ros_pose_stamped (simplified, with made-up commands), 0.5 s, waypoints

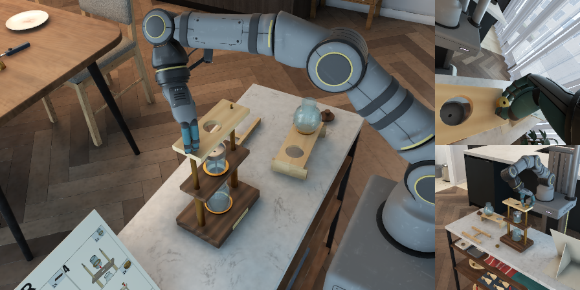R 491 132 304, -1 0 -100, -68 73 0, 23, tips 13 22 105, 18 58 105, 3 58 105. Base. Camera 117 589 843, 41 -60 -69, -85 -52 -5
pose: {position: {x: 0.4906, y: 0.1325, z: 0.3040}, orientation: {x: 0.367, y: -0.930, z: -0.001, w: 0.002}}
gripper: {position: 0.0235}
thumb: {thumb_x: 0.0125, thumb_y: 0.0217, thumb_z: 0.1050}
index: {index_x: 0.0175, index_y: 0.0578, index_z: 0.1054}
middle: {middle_x: 0.0033, middle_y: 0.0576, middle_z: 0.1052}
base: {forward: 0.0000, left: 0.0000, turn_left: 0.000}

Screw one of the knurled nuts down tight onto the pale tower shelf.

pose: {position: {x: 0.4907, y: 0.1329, z: 0.3040}, orientation: {x: 0.336, y: -0.942, z: -0.001, w: 0.003}}
gripper: {position: 0.0039}
thumb: {thumb_x: 0.0136, thumb_y: 0.0335, thumb_z: 0.1016}
index: {index_x: 0.0175, index_y: 0.0502, index_z: 0.1033}
middle: {middle_x: 0.0037, middle_y: 0.0546, middle_z: 0.1041}
base: {forward: 0.0001, left: -0.0002, turn_left: 0.000}
